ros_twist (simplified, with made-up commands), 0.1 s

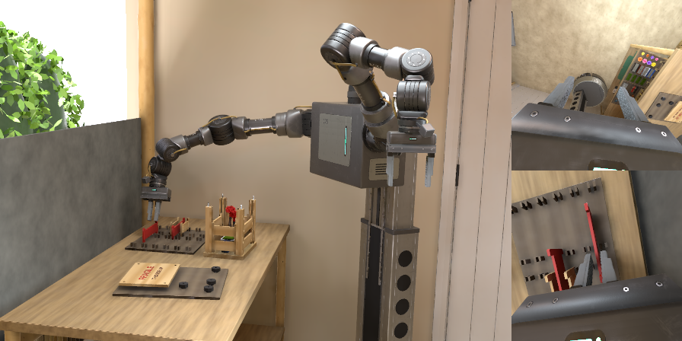R 670 -452 81, 22 34 -91, 84 -55 0, 16. L 280 610 383, -1 0 -100, 89 -46 -1, 80. Base. Camera 1182 1769 618, -39 -91 -15, -92 39 2

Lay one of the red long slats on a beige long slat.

right_twist: {linear: {x: 0.000, y: 0.006, z: -0.079}, angular: {x: 0.00, y: 0.00, z: 0.00}}
right_gripper: {position: 0.016}
left_twist: {linear: {x: 0.000, y: 0.000, z: 0.000}, angular: {x: 0.00, y: 0.00, z: 0.00}}
left_gripper: {position: 0.080}
cmd_vel: {linear: {x: 0.000, y: 0.000}, angular: {z: 0.00}}
